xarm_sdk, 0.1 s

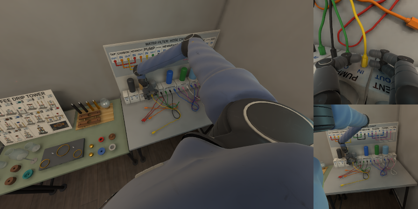R 782 -446 54, -4 -31 -95, 26 92 -31, 17, tips 0 -22 158, 15 17 159, -15 19 160. Base. Head -34 52. Camera 122 -51 905, 51 -35 -79, -57 -82 0
arm.set_servo_cartesian([782.1, -446.1, 54.0, -162.0, 2.3, 165.2])
arm.set_gripper_position(95)
arm.move_thumb(0.0, -21.7, 158.3)
arm.move_index(15.2, 16.6, 159.4)
arm.move_middle(-15.2, 19.2, 159.7)
base.move(0.0, 0.0, 0.0)
head.move(-34.4, 51.6)

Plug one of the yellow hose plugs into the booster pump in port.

arm.set_servo_cartesian([781.0, -445.2, 54.9, -161.9, 2.3, 165.2])
arm.set_gripper_position(158)
arm.move_thumb(0.0, -26.0, 158.6)
arm.move_index(15.2, 24.6, 160.1)
arm.move_middle(-15.2, 24.7, 160.0)
